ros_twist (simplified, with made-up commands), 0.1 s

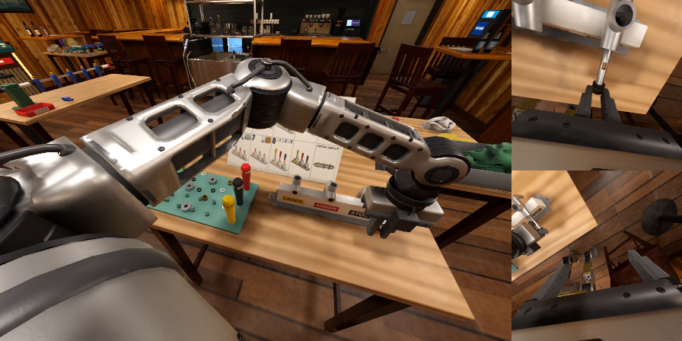R 377 -281 311, 0 0 -100, 0 -100 0, 110. L 438 -74 87, 2 -6 -100, 32 -95 6, 17. Base. Head 34 42. Camera 109 47 461, 61 42 -67, 57 -82 0

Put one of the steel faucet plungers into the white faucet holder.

right_twist: {linear: {x: 0.000, y: 0.000, z: 0.000}, angular: {x: 0.00, y: 0.00, z: 0.00}}
right_gripper: {position: 0.110}
left_twist: {linear: {x: 0.062, y: 0.019, z: 0.003}, angular: {x: 0.00, y: 0.00, z: 0.00}}
left_gripper: {position: 0.000}
cmd_vel: {linear: {x: 0.000, y: 0.000}, angular: {z: 0.00}}
head: {pan: 0.00, tilt: 0.00}
